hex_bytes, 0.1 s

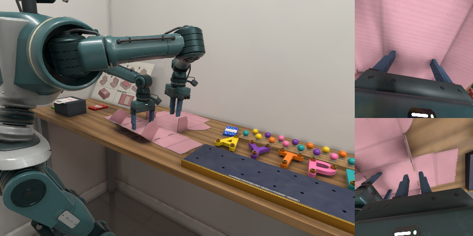R 10 302 990, -4 100 0, 71 3 -71, 26. L -140 393 1057, 0 100 0, -70 0 -72, 92. Base. Camera 408, 2 31 95, 100 -7 0

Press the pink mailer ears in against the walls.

8FC8098227CC8217FCC3780080080080080080029E800800800
